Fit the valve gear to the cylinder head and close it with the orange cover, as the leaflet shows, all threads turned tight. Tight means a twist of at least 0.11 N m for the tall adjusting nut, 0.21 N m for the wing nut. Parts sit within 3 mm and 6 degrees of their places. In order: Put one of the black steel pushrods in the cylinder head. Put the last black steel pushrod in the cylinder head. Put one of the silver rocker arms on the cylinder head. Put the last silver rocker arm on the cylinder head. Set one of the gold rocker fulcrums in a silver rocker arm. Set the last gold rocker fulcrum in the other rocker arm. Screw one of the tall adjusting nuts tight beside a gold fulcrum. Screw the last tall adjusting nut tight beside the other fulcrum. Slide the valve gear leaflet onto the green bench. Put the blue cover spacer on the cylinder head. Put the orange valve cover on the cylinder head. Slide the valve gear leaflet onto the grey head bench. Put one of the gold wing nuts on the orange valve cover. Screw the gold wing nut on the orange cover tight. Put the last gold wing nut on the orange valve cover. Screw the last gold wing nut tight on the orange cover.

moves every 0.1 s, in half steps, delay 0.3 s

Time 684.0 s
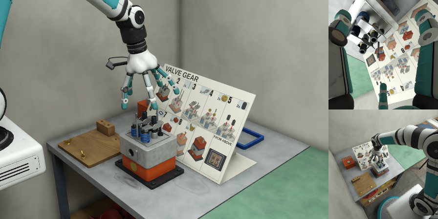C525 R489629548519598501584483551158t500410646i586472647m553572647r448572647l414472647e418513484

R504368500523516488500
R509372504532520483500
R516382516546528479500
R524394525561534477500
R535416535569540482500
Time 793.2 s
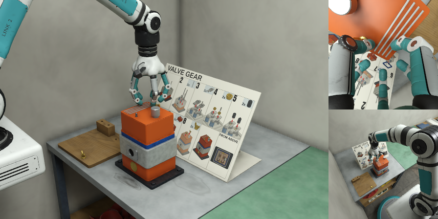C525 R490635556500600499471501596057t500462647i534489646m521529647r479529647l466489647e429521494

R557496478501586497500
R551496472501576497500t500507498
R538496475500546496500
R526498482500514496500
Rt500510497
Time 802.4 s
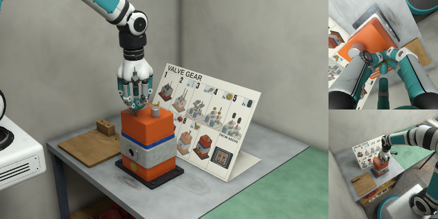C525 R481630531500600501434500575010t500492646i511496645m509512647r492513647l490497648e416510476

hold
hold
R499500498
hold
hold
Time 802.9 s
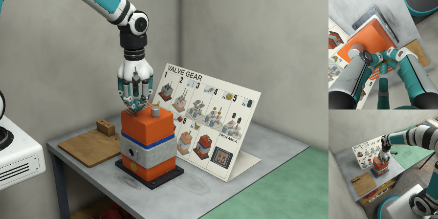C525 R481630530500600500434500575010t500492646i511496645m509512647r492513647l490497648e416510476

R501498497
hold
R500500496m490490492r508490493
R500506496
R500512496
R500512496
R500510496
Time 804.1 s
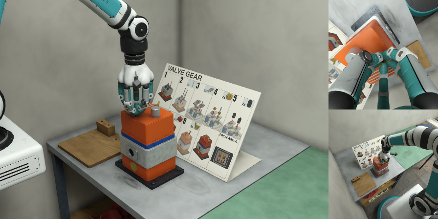C525 R481633530500600500434500575009t500492646i511496645m509512647r492513647l490497648e417511478

R499502498500558500500
R498502497500584500500
R498502497500584500500
R499502498502548499500
hold
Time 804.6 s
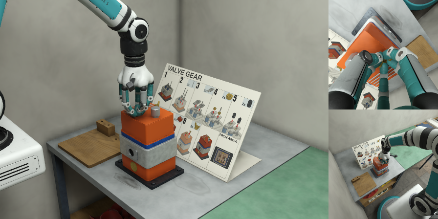C525 R481634530500600500453500588009t500492646i511495646m510512646r492513647l490497648e418511478

hold
R501498497
hold
hold
hold
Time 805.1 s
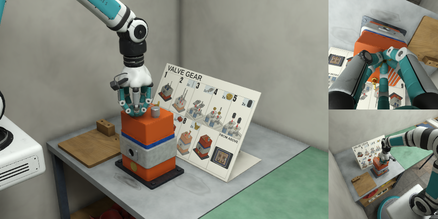C525 R480634530501600500490500599009t500492646i511495646m510512646r492513647l490497648e417511478

Rm490491493r506490494l514504491
Rt500504498i495502497m495496497r503495497l507502496
Rt500499500i500500501m500499500r500501500l500500501
Ri501500500m500501500l499500500
Rt500499500i501500500m500501500r499500500l499500500
Rt500499499i501500499m500501499r499500499l499500499
R499500498t500498499i502500499m500501499r499501499l499500499
Rt500494499i505499499m502504499r496504499l496499499
Rt500490500i509499500m505508499r494507500l491497499
Rt500487500i514498501m506510500r493508500l487496498
Rt500487501i518496501m507510501r492509501l488496499
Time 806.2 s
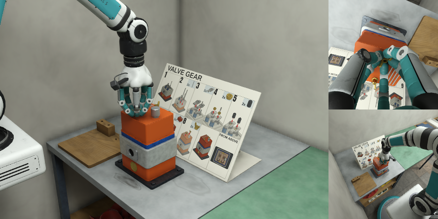C525 R480634530501600500490500599014t500489646i514494646m511513647r492515647l487496648e417511477

Rt500488501m506510501r492509501l489496500
Rt500489500i511496500m507510500r492509500l484495501
Rt500491500m505507500l482495502
Ri502499500m503504500r497503500l481496502
Rm500501500r500501500l481497502
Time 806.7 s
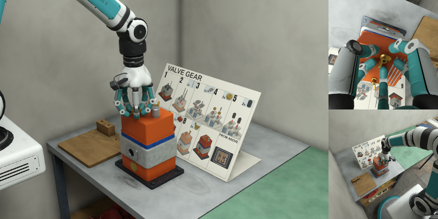C525 R480634530501600500490500599043t500473647i531490646m518525647r482525647l478492645e417511477

Ri498501500m499499500r501499500l480498502
Rm498498500l481499503
Rm499498500
Rl489503502
R504500502l491505502
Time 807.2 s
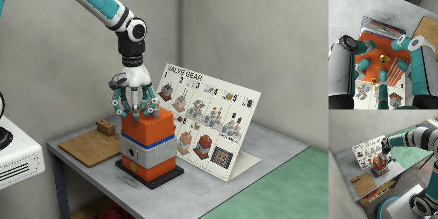C525 R480634529501600500491500600059t500464647i535488646m522531646r478531647l467484645e417510477

R504496502l493506502
R504492502l495508502
R503492505501486502500l497509501
R500494512501466502500l498510501
R493498516500446500500l497514500
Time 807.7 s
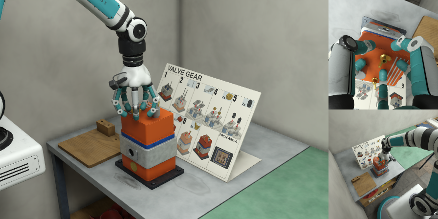C525 R480634529501600500491500600057t500464647i534489646m521529646r478530646l460482647e417510477

R485502521500436500500l496518500
R480508521500434500500l492520501
R477510509499442503500l498505500
R469504502501456502500l504496499
R458500504500468500500l505493499
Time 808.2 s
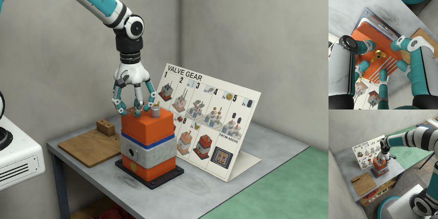C525 R478633532501600500459500591057t500464647i534489646m521529646r479530646l464490647e416510477

R463496515500474500500
R475498529500476500500
R498500532501478502500t500503499l501499500
R519500524501478502500
R535498507502478499500t500503499
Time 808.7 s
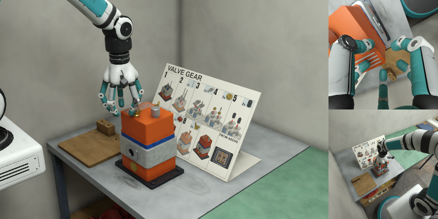C525 R469634536500600500425500566058t500461647i534489646m521529646r479530646l465489646e413510478

R538498486502478499500
R530498465500478500500t500498500
R515500451500476500500t500497501
R493500450500476500500t500495502
R473498458500478500500
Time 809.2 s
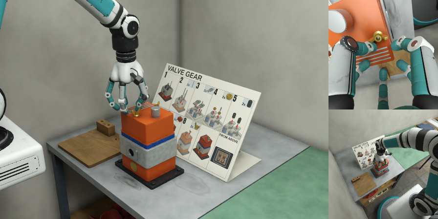C525 R475634539500600500413500549054t500468645i534489646m521529646r479530646l465489646e416511481

R458500474500478500500t500497501
R454500493500478500500
R463498513500478500500
R479498527500478500500t500504499
R501498532500484500500t500505499
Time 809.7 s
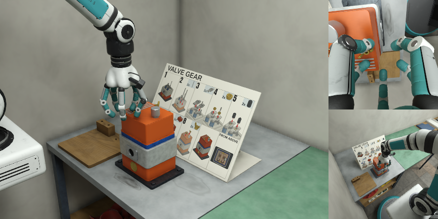C525 R470634529500600500404500528059t500460648i534489646m521529646r479530646l466489646e412509475

R525500529t500505499
R539500514
R544500495501500502500
R535500477
R521500462t500496501
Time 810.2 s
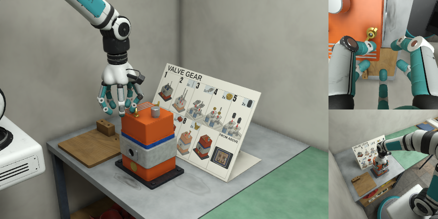C525 R469634536501600500401501515055t500467646i534489646m521529646r479530646l466489646e412509477

R498498457t500495501
R476498463
R462498479
R455500499t500501500
R465500519
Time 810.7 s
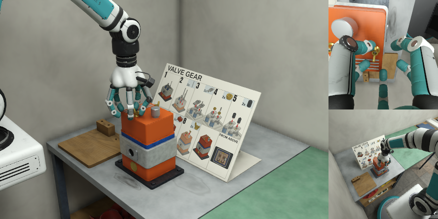C525 R475635531500600500401500515056t500464647i534489646m521529646r479530646l466489646e414510476

R481498535t500504499
R504498537t500505499
R523498530t500504499
R537500515
R544500495
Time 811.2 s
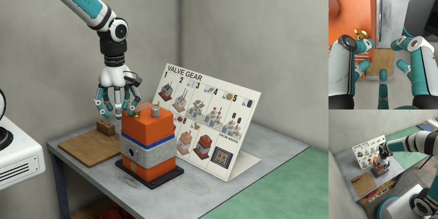C525 R466635533500600500401500515057t500463647i534489646m521529646r479530646l466489646e410508475

R537500476t500497501
R521500462t500496501
R507500465t500495501
R500498481t500496501
hold
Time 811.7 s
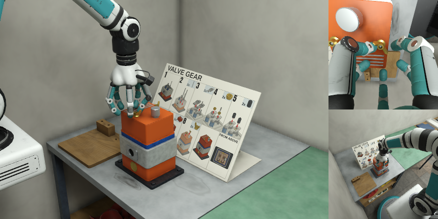C525 R475635534500600500401500515054t500467646i534489646m521529646r479530646l466489646e415510478

R498498497
hold
Rt500501500
hold
R497498495t500502500
hold
Rt500503499
hold
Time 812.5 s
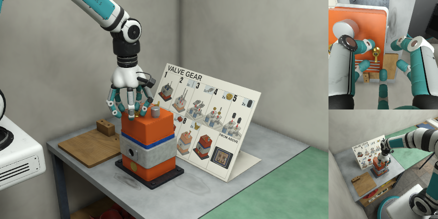C525 R475635530500600500401500515058t500462647i534489646m521529646r479530646l466489646e415510477

Rt500504499
hold
R489498490t500504499
R476498479
R464498482
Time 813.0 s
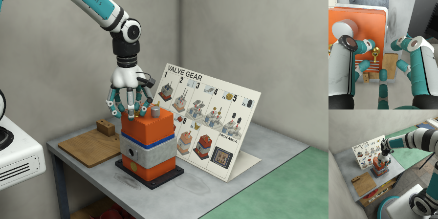C525 R475635530500600500401500515058t500463647i534489646m521529646r479530646l466489646e415510477

R457498498
R464498517t500504498
R479498536t500504498
R501498537
R523498530t500501500
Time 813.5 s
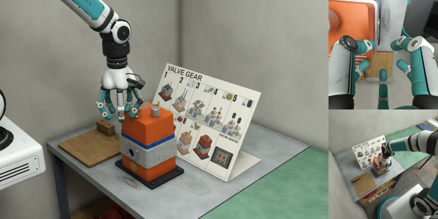C525 R468635528500600500401500515057t500463647i534489646m521529646r479530646l466489646e410508474

R535500516t500499501
R543500498t500497501
R536500478t500495502
R522500463t500493502
R502500457t500493502
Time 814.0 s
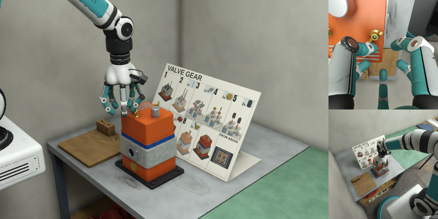C525 R471635536500600500401500515053t500470645i534489646m521529646r479530646l466489646e413510478

R478500460t500494502
R466498471
R468498489
R475500506t500503499
R482500516t500505499
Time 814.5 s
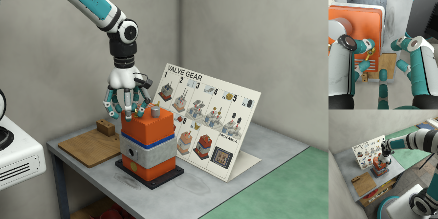C525 R472635528500600500401500515059t500460648i534489646m521529646r479530646l466489646e413509475

R489498521500514500500
R499498526500538500500t500506498
R505498527500552500500t500507498
R508498528500558500500
R515498533502570499500t500506498
